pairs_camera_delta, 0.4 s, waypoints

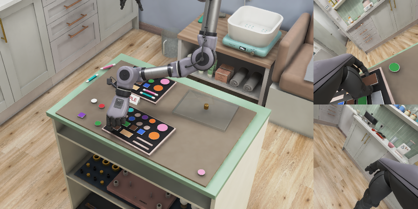R -145 -561 2370, 0 76 65, -97 -15 17, 96, tips 15 -12 123, 26 105 124, 5 106 125, -16 106 122, -40 102 103. L -174 88 1711, -1 76 65, 38 -60 70, 14, tips 15 -26 125, 22 -66 126, 5 -44 64, -12 -42 57, -28 -39 52. Base. Camera 1222, 0 -76 -65

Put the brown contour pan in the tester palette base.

R: position x=+0 y=+0 z=+0 | L: position x=+0 y=+0 z=+1 rotation rx=+0.0 ry=-0.4 rz=-0.4 grip=+6 thumb thumb_x=+0 thumb_y=+4 thumb_z=+0 index index_x=+0 index_y=-4 index_z=+0 middle middle_x=+0 middle_y=+0 middle_z=+0 ring ring_x=+0 ring_y=+1 ring_z=+1 little little_x=+0 little_y=+1 little_z=+1 | base forward=+0 left=+0 turn_left=+0.0
